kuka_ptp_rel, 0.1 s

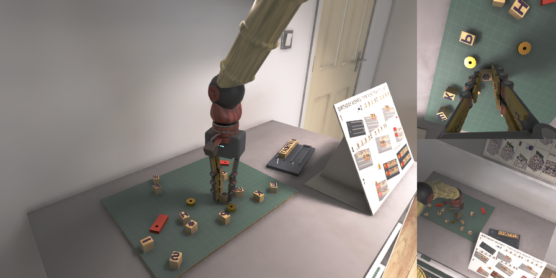R joints 11 32 30 82 -1 35 65, 637 -114 39, 1 -1 -100, 97 25 0, 23. Torso joints 244. Base. Camera 307 345 445, 59 -70 -40, -77 -64 -1

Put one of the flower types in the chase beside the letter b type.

PTP_REL {A1 0.09, A2 -0.38, A3 -0.13, A4 0.18, A5 0.01, A6 0.32, A7 -0.09}
GRIP(19.7)
